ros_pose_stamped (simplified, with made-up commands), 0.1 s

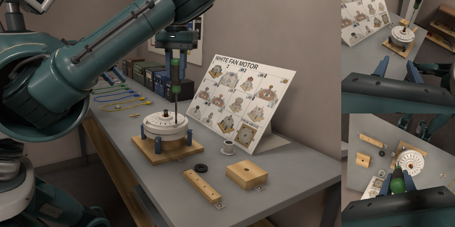R 409 -86 272, 0 0 -100, -59 81 0, 29. L 325 230 194, 33 -77 -55, -92 -40 1, 48. Base. Camera 50 -731 436, 44 82 -36, 88 -47 0
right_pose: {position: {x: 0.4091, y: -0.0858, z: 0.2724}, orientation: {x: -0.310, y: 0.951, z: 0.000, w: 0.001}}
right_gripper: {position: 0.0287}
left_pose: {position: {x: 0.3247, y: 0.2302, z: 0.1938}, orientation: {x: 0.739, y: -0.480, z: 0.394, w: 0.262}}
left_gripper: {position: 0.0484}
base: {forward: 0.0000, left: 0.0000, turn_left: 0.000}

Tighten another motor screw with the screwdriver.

right_pose: {position: {x: 0.4097, y: -0.0857, z: 0.2724}, orientation: {x: -0.542, y: 0.840, z: 0.001, w: 0.001}}
right_gripper: {position: 0.0012}
left_pose: {position: {x: 0.3247, y: 0.2302, z: 0.1935}, orientation: {x: 0.739, y: -0.480, z: 0.394, w: 0.262}}
base: {forward: 0.0000, left: 0.0002, turn_left: 0.000}
